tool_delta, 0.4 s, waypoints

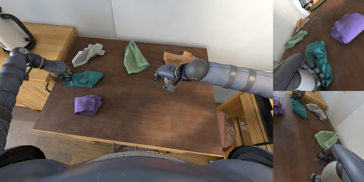R 121 554 335, 0 100 0, -67 0 75, 30, tips 15 25 125, 21 69 126, 4 69 126, -12 70 122, -27 72 109. L -388 632 410, 5 100 1, -99 5 -14, 0, tips 14 -38 125, 22 -50 126, 5 -51 125, -13 -47 121, -28 -49 109. Base. Head 0 62. Camera 1456, 0 88 47, 100 0 0

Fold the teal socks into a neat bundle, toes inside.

R500499500500500500499t500500500i500500500m500500500r500500500l500500500 L502483476492500502500t506463481i497518491m501509495r500499500l500500500
